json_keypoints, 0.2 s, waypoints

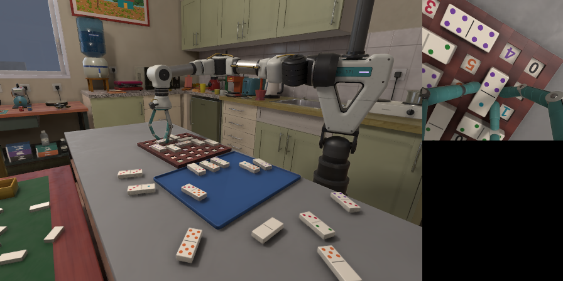R 355 -689 27, 0 -1 -100, -24 -97 1, 26, tips 0 -27 199, 11 11 197, -11 10 197. Base. Camera 1035 11 330, -80 -52 -30, -55 84 2
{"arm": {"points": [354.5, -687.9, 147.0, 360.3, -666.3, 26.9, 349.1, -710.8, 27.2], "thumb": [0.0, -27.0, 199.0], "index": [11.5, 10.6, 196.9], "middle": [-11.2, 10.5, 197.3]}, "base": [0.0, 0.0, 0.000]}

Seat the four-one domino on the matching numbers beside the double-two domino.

{"arm": {"points": [354.3, -687.8, 145.2, 358.5, -673.4, 25.2, 350.9, -703.5, 25.3], "thumb": [0.0, -11.9, 194.8], "index": [4.5, 2.6, 193.9], "middle": [-3.2, 1.5, 193.3]}}
